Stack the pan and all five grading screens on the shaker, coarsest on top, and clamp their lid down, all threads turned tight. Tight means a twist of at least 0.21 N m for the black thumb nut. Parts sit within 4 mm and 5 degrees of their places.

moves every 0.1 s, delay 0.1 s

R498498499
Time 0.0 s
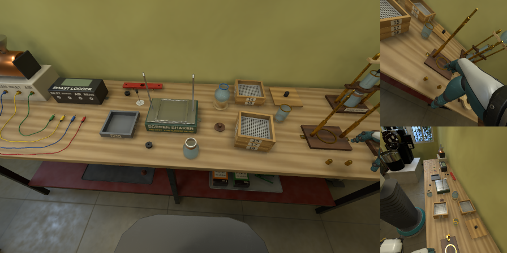C552 R659639328500600500504500600096t515488623i521606624m504606625r487607622l472604602e624570234 E502551

E490498
E466492
E432483
E400475
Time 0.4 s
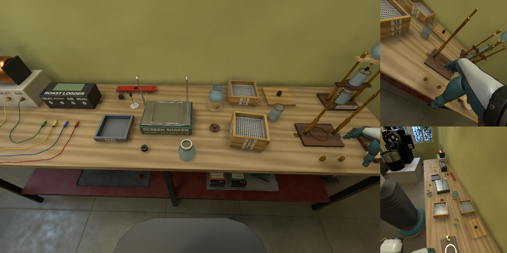C551 R652640338500600500497500600096t515488623i521606624m504606625r487607622l472604602e624570242 E498550

E380470
E376470
E390473
E419480
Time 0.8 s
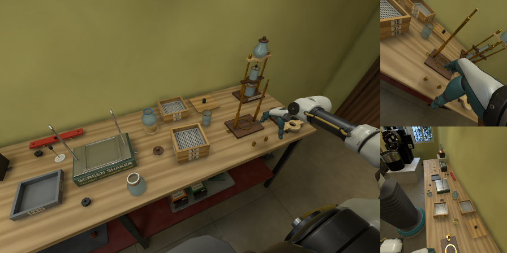C544 R584642395500600500451500587096t515488623i521606624m504606625r487607622l472604602e604573297 E471543

hold
hold
hold
hold
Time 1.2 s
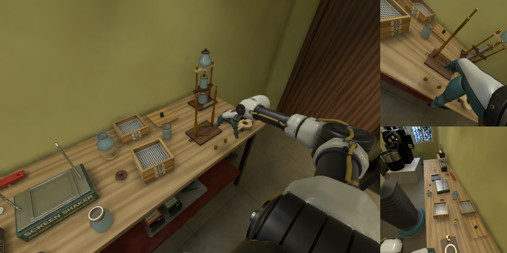C541 R546643409500600500434500575096t515488623i521606624m504606625r487607622l472604602e587574317 E458540

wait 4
Ri501500500r500494501l500499500
Ri502500500m501500500r500467498l502482507
Rm502500500r502438474l505451500
Rm502500500r502444453l507437475
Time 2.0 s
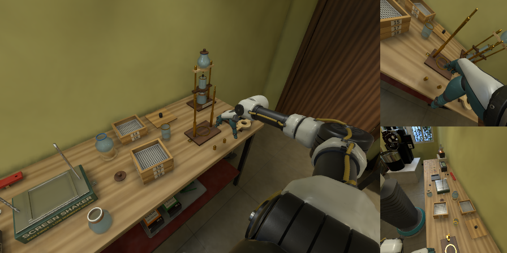C541 R546643409500600500433500575096t515488623i522605624m504606625r487596623l472600604e587574318 E458540

Ri501500500r503468451l505455455
Rl503483458
Rr500499490l500499479
Rl501500496
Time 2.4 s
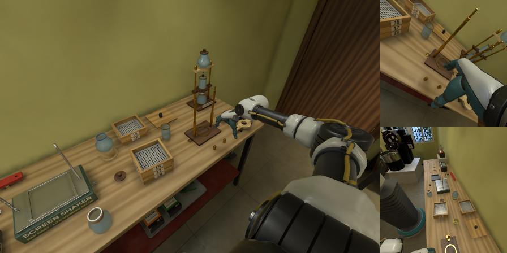C541 R546643409500600500433500575096t515488623i524605624m506606625r490540572l478538567e587574318 E458540

R499498498r501500498l501500498
R494497497
R484494495499499501500r500500498
R473490492498498501500r500500498
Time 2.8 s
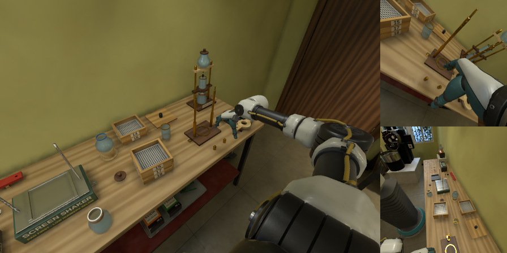C541 R545643409500600500433500574096t515488623i524605624m506606625r490539569l479538561e587574318 E458540

R462485491498498501500l500501499
R454479490499499501500
R449471491r500501499
R447462492502501501500
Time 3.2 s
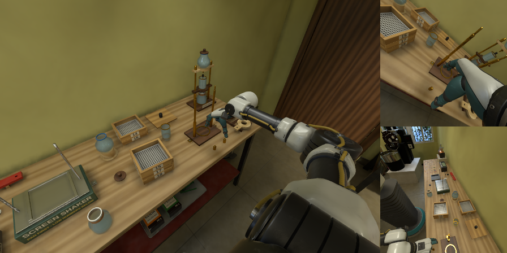C541 R530638406498600497432501573096t515488623i524605624m506606625r490539567l479539560e583581318 E458540

R447453493504503502500
R450446493506505503500
R457443493508507503500
R465443493508508504500
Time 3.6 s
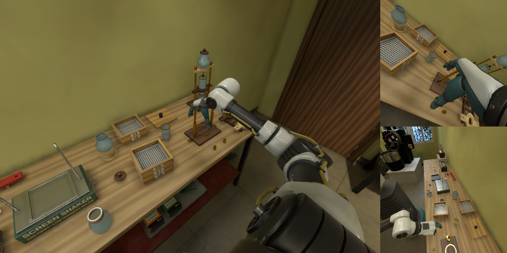C541 R509620403496600502435495576096t515488623i524605624m506606625r490540566l479539559e573592321 E458540

R472447493508509505500
R480455493507508505500
R487466493505506504500
R493479495503504502500
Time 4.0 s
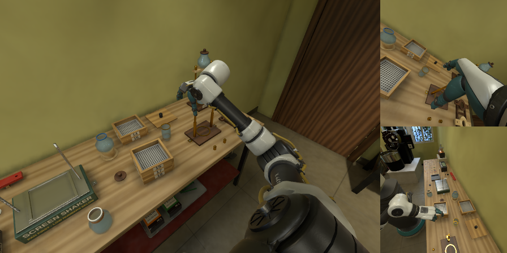C541 R497598402491598515445482582096t515488623i524605624m506606625r490540566l479539559e562597325 E458540

hold
hold
R499499499
hold
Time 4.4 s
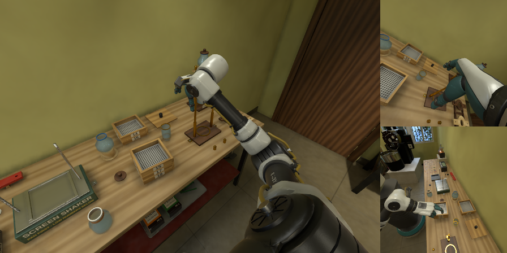C541 R495593401489598518448479583096t515488623i524605624m506606625r490540566l479539559e559598326 E458540

hold
B500501505
B500502513
B499504522
B499506531
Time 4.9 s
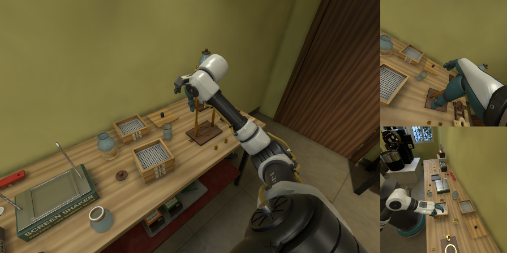C541 R495593401489598518448479583096t515488623i524605624m506606625r490540566l479539559e559598326 E458540

B499507540
B499509549
B499510556
B499511563
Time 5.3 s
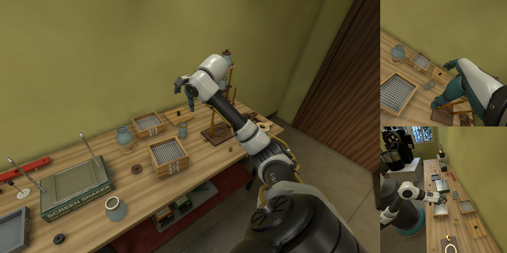C541 R495593401489598518448479583096t515488623i524605624m506606625r490540566l479539559e559598326 E458540

B498512568
B498514574
B498514578
B497514581
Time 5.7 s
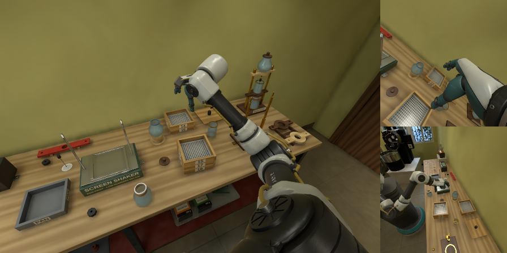C541 R495593401489598517448480583096t515488623i524605624m506606625r490540566l479539559e559598325 E458540

B497515583
B497515585
B498515584
B498515583
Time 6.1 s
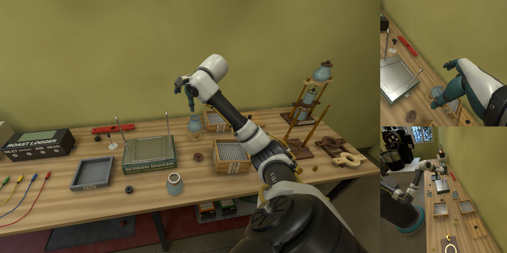C541 R495593401489598517448480583096t515488623i524605624m506606625r490540566l479539559e559598326 E458540

B498515581
B497514577
B498513572
B498512567
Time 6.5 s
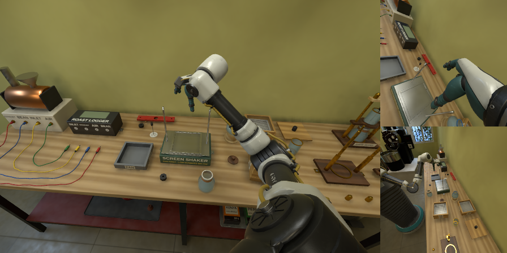C541 R495593401490598517448480583096t515488623i524605624m506606625r490540566l479539559e559598325 E458540

B498511561
B498509554
B499508546
R500498499 B500507538
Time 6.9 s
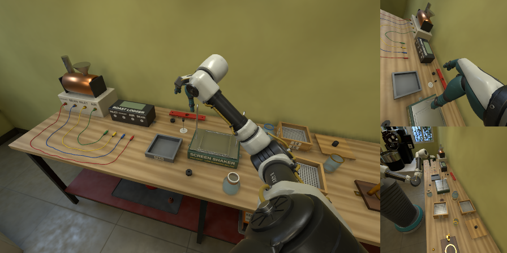C541 R496593401490598517448480583096t515488623i524605624m506606625r490540566l479539559e560598326 E458540

B500505530
B499503521
B499502511
hold
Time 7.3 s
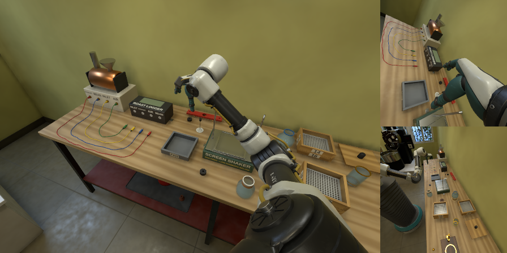C541 R496593401490598517448480583096t515488623i524605624m506606625r490540566l479539559e560598326 E458540

hold
hold
hold
R497506498501502500500t500505501i500493501m500494500
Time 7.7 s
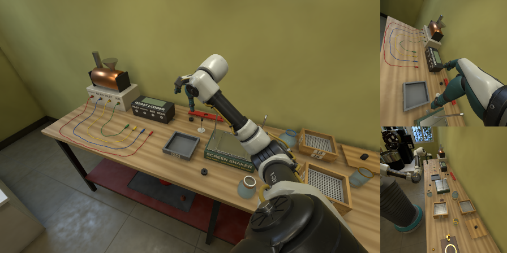C541 R495593401489598518448479583096t515488623i524605624m506606625r490540566l479539559e559598326 E458540

R496515498502505500500t500512501i500485501m500488500
R494525497503510500500t500512501i500486501m500488500
R493531497504514500500t500513500i500489500m500488500
R491538497505517500500t500512500i500489500m500488500
